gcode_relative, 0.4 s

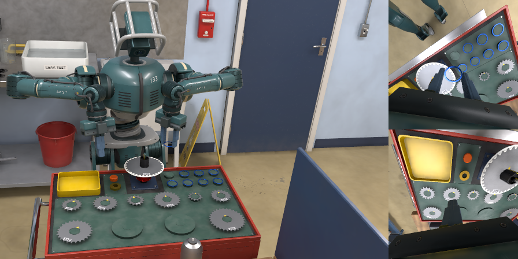R 467 -229 1125, 26 5 -96, -18 98 0, 0. L 426 36 1119, 1 -1 -100, 80 60 0, 41. Base. Camera 1817 -488 1898, -82 37 -43, 37 93 9

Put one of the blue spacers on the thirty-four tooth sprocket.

T1 G91 G1 X-0.4 Y0.2 Z0.2 A0.0 B0.0 C0.0 S0.4
T2 G91 G1 X10.4 Y-73.6 Z7.2 A0.4 B0.0 C0.0 S32.2
